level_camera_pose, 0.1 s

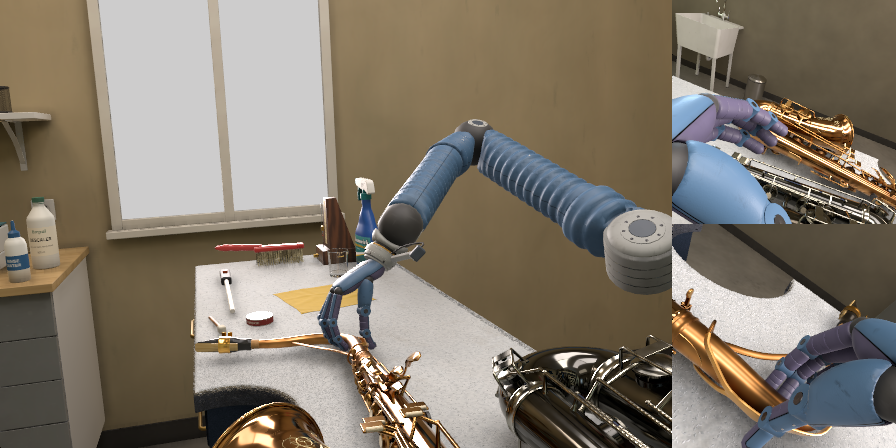R 21 385 1019, 0 97 -22, -98 -5 -21, 36, tips 14 16 145, 23 68 144, 7 67 143, -10 76 139. L 523 68 514, -69 49 54, 64 4 77, 116, tips 15 27 139, 23 -111 142, 6 -111 142, -11 -111 137. Camera 415, -1 16 99, 100 5 0
R505596505500597478402495479036t500500500i500500500m500500500r500500500 L631517379431549554564504577116t500500500i500500500m500500500r500500500

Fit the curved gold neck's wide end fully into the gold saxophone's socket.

R505596505500597478402495479041t500496500i500505499m499504500r500504499 L631517378431549554564504577116
